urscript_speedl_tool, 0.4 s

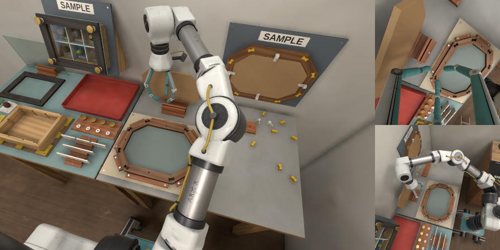R -93 572 511, -3 99 -13, -25 -13 -96, 40, tips 0 -27 199, 22 13 199, -23 13 199. Base. Camera 1583, 1 84 55, 100 -1 0

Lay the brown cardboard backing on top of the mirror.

speedl(in_tool([-0.017, -0.163, -0.129, 0.43, 0.00, 0.00]), a=5)
rq_move(199)
set_thumb([0.000, -0.004, 0.003])
set_index([0.010, 0.008, 0.003])
set_middle([-0.007, 0.004, 0.004])
set_base([0.000, 0.000, 0.000])
